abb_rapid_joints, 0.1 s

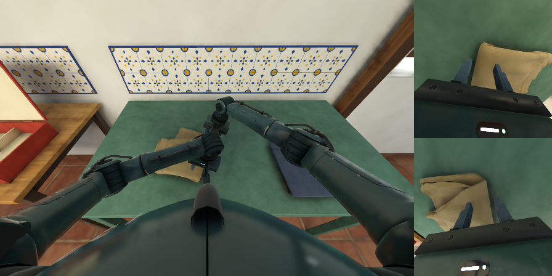R joints 63 6 -70 49 68 -73 -128, 585 -20 857, 6 24 -97, -24 -94 -25, 48. L joints 48 11 -74 93 38 -107 57, 408 31 850, 12 22 -97, 22 94 24, 48. Torso joints 456. Base. Head 0 48. Camera 108 0 1382, 67 0 -74, 0 -100 0
T_ROB_R: MoveAbsJ [63.4,6.4,-70.0,48.8,68.5,-72.6,-128.5], vmax, fine, tool0;
T_ROB_R: g_MoveTo 48.1;
T_ROB_L: MoveAbsJ [47.9,10.7,-73.7,92.8,38.0,-107.0,57.3], vmax, fine, tool0;
T_ROB_L: g_MoveTo 48.4;
Set_torso [456.0];
Set_base [0.0,0.0,0.0];
Set_head [0.1,48.0];

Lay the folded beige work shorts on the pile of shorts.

T_ROB_R: MoveAbsJ [62.3,5.8,-69.9,46.9,68.4,-70.9,-129.9], vmax, fine, tool0;
T_ROB_L: MoveAbsJ [47.4,9.6,-74.3,89.7,37.9,-106.2,56.6], vmax, fine, tool0;
T_ROB_L: g_MoveTo 45.4;
Set_base [0.0,0.1,0.0];
